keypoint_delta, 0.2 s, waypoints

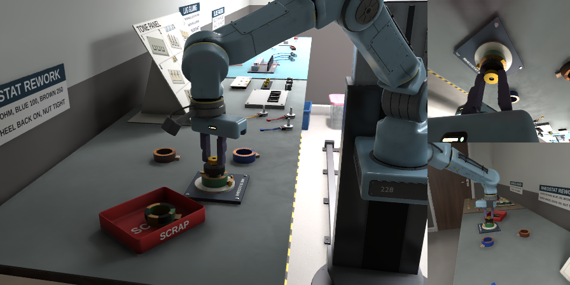R -17 336 812, 0 100 0, -84 0 54, 24. Camera 405, -1 35 94, 100 2 0

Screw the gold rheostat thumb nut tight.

R504500502483500497513500507
